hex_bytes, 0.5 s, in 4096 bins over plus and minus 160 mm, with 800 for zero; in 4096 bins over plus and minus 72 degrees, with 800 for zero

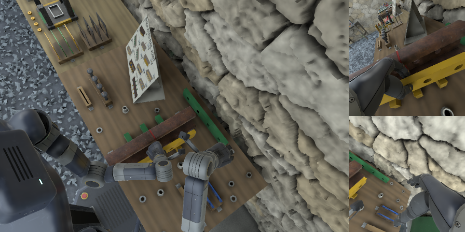R 193 859 212, 0 100 0, 83 0 56, 96, tips 15 -12 123, 21 106 124, 4 106 125, -13 107 122, -28 104 102. L 13 1156 313, 21 97 15, 56 1 -83, 14, tips 15 -32 124, 23 -61 125, 8 -61 125, -10 -43 56, -22 -42 51. Base. Camera 1286, 6 91 40, 100 -7 0

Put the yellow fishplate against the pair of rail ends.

8008008008008008000008008008008008008008008008008008008008008008007B080B8CE7FB82E7F0FF5800800800800800800800800800800800800800800800800800800
